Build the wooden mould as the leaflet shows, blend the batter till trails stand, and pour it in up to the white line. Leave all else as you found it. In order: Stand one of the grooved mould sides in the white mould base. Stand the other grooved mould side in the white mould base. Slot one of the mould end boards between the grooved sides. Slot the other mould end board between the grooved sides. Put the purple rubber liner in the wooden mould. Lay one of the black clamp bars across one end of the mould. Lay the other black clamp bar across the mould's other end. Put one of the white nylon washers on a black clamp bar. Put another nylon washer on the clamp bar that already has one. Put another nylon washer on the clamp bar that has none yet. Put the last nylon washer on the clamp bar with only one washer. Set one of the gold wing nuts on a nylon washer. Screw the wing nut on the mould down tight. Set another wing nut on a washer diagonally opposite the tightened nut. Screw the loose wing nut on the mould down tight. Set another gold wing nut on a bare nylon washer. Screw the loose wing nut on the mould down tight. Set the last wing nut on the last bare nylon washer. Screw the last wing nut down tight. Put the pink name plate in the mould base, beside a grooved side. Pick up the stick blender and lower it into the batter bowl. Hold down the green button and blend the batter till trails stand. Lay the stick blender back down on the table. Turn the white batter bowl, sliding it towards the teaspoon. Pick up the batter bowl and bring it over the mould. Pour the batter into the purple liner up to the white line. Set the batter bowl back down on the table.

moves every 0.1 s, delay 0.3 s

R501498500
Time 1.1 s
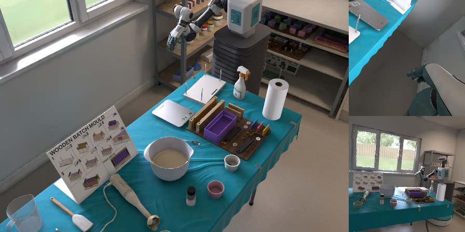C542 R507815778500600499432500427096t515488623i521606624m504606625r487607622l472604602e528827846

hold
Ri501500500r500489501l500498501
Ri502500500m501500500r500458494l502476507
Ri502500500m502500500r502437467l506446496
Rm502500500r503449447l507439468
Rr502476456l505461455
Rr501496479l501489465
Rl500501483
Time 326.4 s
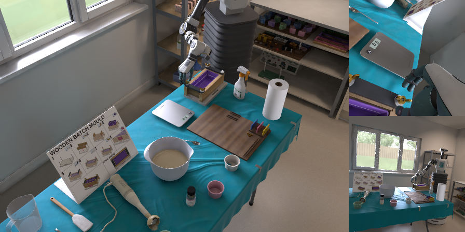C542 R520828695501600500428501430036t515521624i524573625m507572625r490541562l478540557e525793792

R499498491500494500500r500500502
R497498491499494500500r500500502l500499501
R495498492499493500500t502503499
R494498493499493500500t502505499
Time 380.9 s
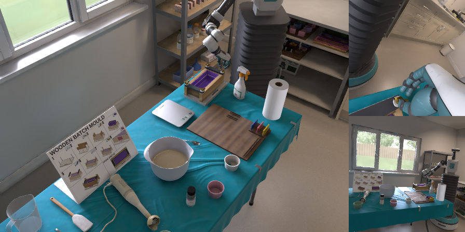C542 R580825730500600500599500512012t515533625i524561626m507560625r490540566l479539560e565785801

R500507500
R501504500500502500500
R501501500500509500500
R502500501500516501500
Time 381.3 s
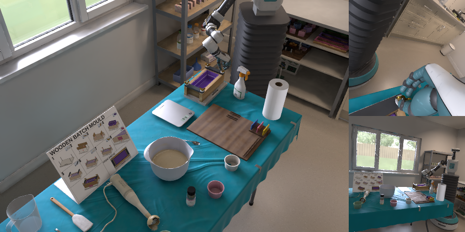C542 R580828730500600500599500512012t515533625i524561626m507560625r490540566l479539560e566786801

R501499501500520501500
R502498501499521500500
R502498501499521500500
R502499500500521500500
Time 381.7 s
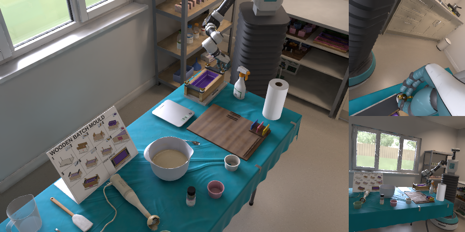C542 R580829730500600501600500501012t515533625i524561626m507561625r490540566l479539560e564786804

R501499500500521500500
R501499500500522500500m499499499
R502499500499521500500m499498499
R502499499500521500500t501501499
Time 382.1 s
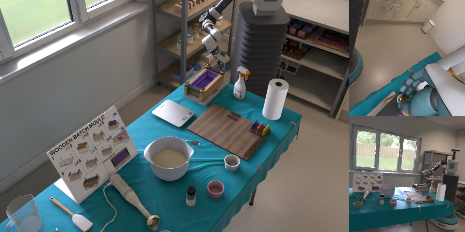C542 R580829730500600500596500473014t514532625i524561626m507562626r490540566l479539560e559784812

R501499499500521500500
R501498499500522500500t502501499m499497499
R501498499499522500500
R501499499499521500500t502502500m500496499
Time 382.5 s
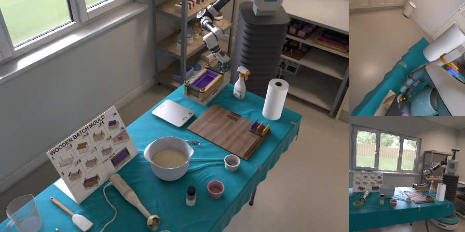C542 R581829730500600500585500447015t514532625i524561626m506562626r490540566l479539560e555781820

R501499499500521501500
R501499499500521501500t500503499i500498499r500500499
R501499499500522500500t500507498i499496499m500495498r500500497l500500498
R501499499500521500500t500506498m500496498l501500497
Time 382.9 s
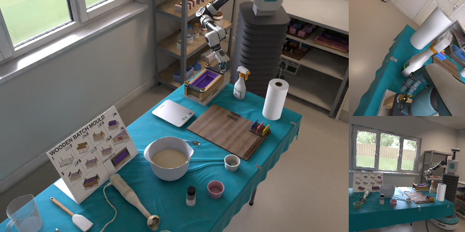C542 R581829730501600500566499425014t515532624i524561626m506562626r490540566l479539560e555781826

R501499499500521500500t501504499i500498500r500500497
R501499499500521501500r500500497l501501498
R501499499500522500500t502502500i500501500m499497499r500500497l500500498
R501499499500522500500i500501500r500501498l500500498
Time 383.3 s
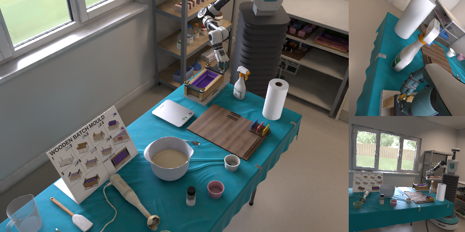C542 R581829730501600500542500409011t514534624i523557625m507562626r490540564l479539558e559785830

R501499499500521500500t502501500l500500499
R501499499500521501500i500501500m499497499
R501499499501521501500t503501500r499501501l500500501
R501499499501522501500t503501500i500501500m499498499
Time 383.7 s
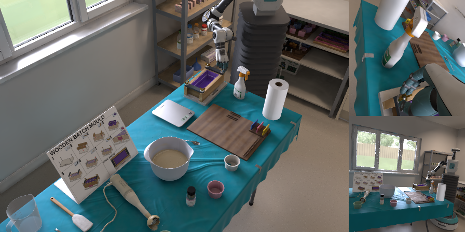C542 R581829729501600500515500401012t514533624i523558625m507563626r491540561l479540555e568792832

R500499499500522501500r500500502l500500502
R500499499500521501500
R500499499500521500500t504503499m500497498
R500499499500522500500t504504499i500499500m499496498r500500499l500500499
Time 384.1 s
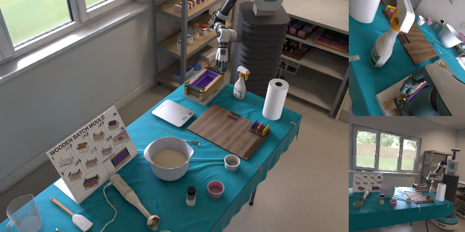C542 R581829729500600500487500401014t513532624i523558625m507563626r490541561l479540556e580799831

R500499499500522501500t505505499
R500499499500520501500t506508498i500498499m499494498r500501497l500501498
R500499500500513501500t506510498i500497499m499493498l501501498
Rr500500497l501501498
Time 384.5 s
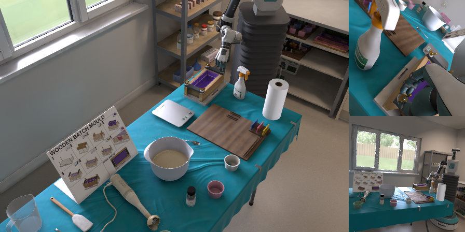C542 R581829729501600500459500409015t513531624i523559625m507564626r490541562l478540557e593804828

Rt507509498r499501497l500501498
Rl500500498
Rt506506499i500501501m499494498l500500498
Rt505505499i500502501m499495498l500500499
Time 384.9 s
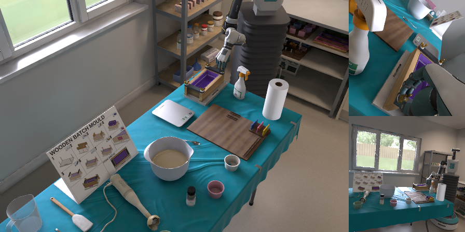C542 R581829728500600499443500418012t513532624i523556624m507563626r490542560l479541554e600806825

Rt505503499i500503501m499496498r500500501l500500501
R500499500501505500500t504503499r500499502l501499502
R500499500500513500500t504502500m499497499r500499503l501499503
R500499500500520500500t504504500r500499503
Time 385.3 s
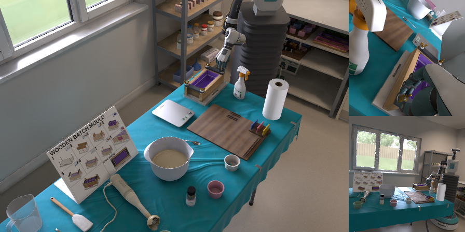C542 R581829728500600499443499418013t513532624i523557625m507563626r490542557l478541552e601806825

R500499500500522500500t506507498i500499499m499495498r500500501
R500499500501522500500r500500499l500500499
R499499500501522500500t507506499i500499500
R500499500500518501500t508508499i500499500m499494498
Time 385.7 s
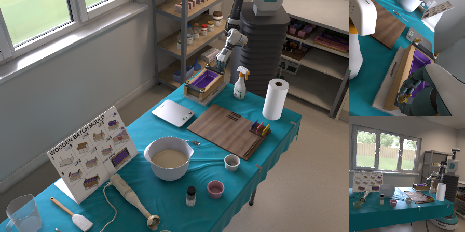C542 R581829728500600499430500429016t511530624i523559625m507564626r490541561l479540555e605807822

R500499501t510513497i500497499m499492497r500501499l500501499
Rt506514497r500501498l501501498
Rt506511497i500499499r500501498
Rt505509498i500501501m498493498r500501498l500501498
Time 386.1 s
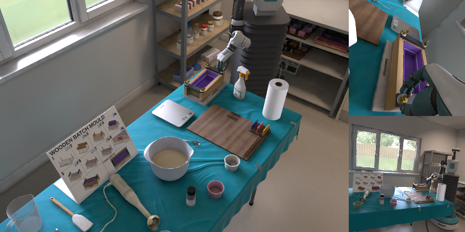C542 R581829728500600500414500448015t510530624i523557624m507564626r490541559l478540554e611807816

Rt506508498i500502501m498494498
Rt506507499i500502501
R500499501500499500500m499494498l501500501
R500499501500493500500t506506499i500501500r500499501l501499502
R500499502500487500500t506506499i500501500m499495498r500499502
R501499502501483500500t505505499r500499502l500499502
